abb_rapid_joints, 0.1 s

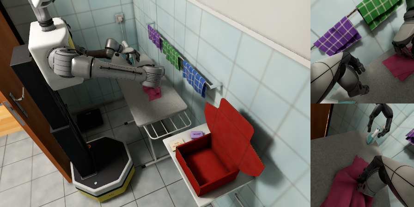R joints 68 30 -96 90 87 -24 -23, 573 42 37, 0 4 -100, 1 100 4, 3, tips 16 34 135, 25 52 135, 6 53 136, -11 53 131. L joints 3 39 -34 132 -2 -75 51, 516 252 147, 20 0 -98, -98 0 -20, 43, tips 14 -21 134, 25 -81 135, 7 -80 135, -11 -81 131. Torso joints 897. Base. Camera 184 -1079 999, 24 67 -70, 92 -39 -6
T_ROB_R: MoveAbsJ [67.8,30.4,-96.2,90.1,87.0,-24.2,-22.6], vmax, fine, tool0;
T_ROB_R: g_MoveTo 2.8;
T_ROB_R: Set_thumb [15.7,33.6,134.6];
T_ROB_R: Set_index [24.8,51.9,135.0];
T_ROB_R: Set_middle [6.4,53.4,135.5];
T_ROB_R: Set_ring [-11.1,52.6,131.5];
T_ROB_L: MoveAbsJ [3.0,39.3,-33.5,131.6,-2.5,-74.8,50.9], vmax, fine, tool0;
T_ROB_L: g_MoveTo 42.7;
T_ROB_L: Set_thumb [13.8,-21.5,134.2];
T_ROB_L: Set_index [24.9,-80.7,135.5];
T_ROB_L: Set_middle [6.8,-80.2,135.4];
T_ROB_L: Set_ring [-11.3,-80.8,131.4];
Set_torso [896.8];
Set_base [0.0,0.0,0.0];

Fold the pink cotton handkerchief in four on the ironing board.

T_ROB_R: MoveAbsJ [67.3,30.0,-95.9,89.3,88.0,-24.1,-24.2], vmax, fine, tool0;
T_ROB_R: g_MoveTo 0.3;
T_ROB_R: Set_thumb [17.2,50.8,130.1];
T_ROB_R: Set_index [23.2,45.2,132.4];
T_ROB_R: Set_middle [6.4,50.7,133.4];
T_ROB_R: Set_ring [-11.1,52.3,131.4];
T_ROB_L: MoveAbsJ [3.0,39.3,-33.5,131.6,-2.3,-74.7,50.9], vmax, fine, tool0;
T_ROB_L: g_MoveTo 42.9;
T_ROB_L: Set_thumb [14.0,-22.0,134.2];
T_ROB_L: Set_index [24.8,-79.9,135.0];
T_ROB_L: Set_middle [6.8,-80.2,135.3];
T_ROB_L: Set_ring [-11.3,-81.2,131.4];
Set_base [0.0,0.2,0.0];
